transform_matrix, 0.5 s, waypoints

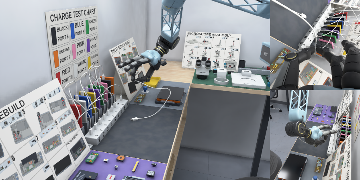R 730 -186 154, 60 47 -65, 55 36 76, 0, tips 0 -11 173, 30 94 176, 0 12 176, -30 99 175. Base. Camera 640 1054 574, 7 -93 -36, -100 -8 1
matrix: -0.586 0.546 0.599 0.730 0.809 0.357 0.466 -0.186 0.041 0.758 -0.651 0.154; gripper: 0.000; thumb: 0.000 -0.011 0.173; index: 0.030 0.094 0.176; middle: 0.000 0.012 0.176; ring: -0.030 0.099 0.175
base: 0.000 0.000 0.000

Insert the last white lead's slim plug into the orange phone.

matrix: -0.208 0.679 0.704 0.745 0.891 -0.166 0.423 -0.183 0.404 0.715 -0.571 0.184; thumb: 0.000 0.008 0.164; middle: 0.000 -0.019 0.160
